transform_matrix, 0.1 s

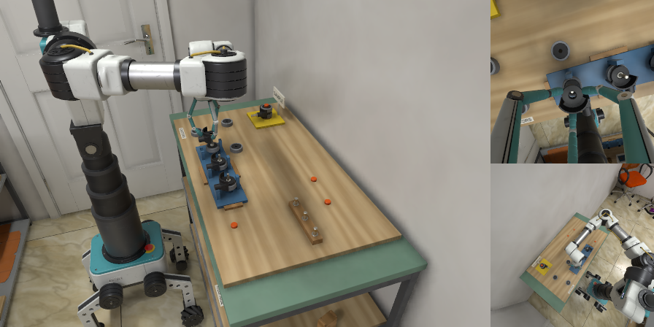R 397 -21 116, 0 0 -100, -71 -70 0, 42, tips 0 -26 199, 24 13 199, -24 15 199. Base. Camera 211 -1129 782, 22 78 -59, 96 -30 -3
matrix: 0.699 -0.715 0.003 0.397 -0.715 -0.699 0.000 -0.021 0.002 -0.002 -1.000 0.116; gripper: 0.042; thumb: 0.000 -0.026 0.199; index: 0.024 0.013 0.199; middle: -0.024 0.015 0.199
base: 0.000 0.000 0.000

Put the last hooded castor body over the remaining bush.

matrix: 0.700 -0.715 0.003 0.398 -0.715 -0.700 0.000 -0.021 0.002 -0.002 -1.000 0.114; gripper: 0.027; thumb: 0.000 -0.012 0.195; index: 0.002 0.001 0.192; middle: -0.002 0.003 0.192
